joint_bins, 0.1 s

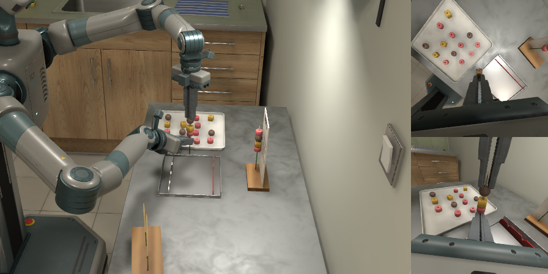R joints 75 47 -92 121 -150 30 51, 634 -29 60, 55 72 -43, 79 -61 0, 2. L joints 106 10 -95 79 106 -90 122, 638 -25 162, 1 -1 -100, 80 -60 1, 8. Torso joints 578. Base. Camera 695 -1573 1005, 0 86 -51, 100 2 3

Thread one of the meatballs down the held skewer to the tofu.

128 128 128 128 128 128 128 0 127 128 128 128 127 129 128 18 128 128 128 128
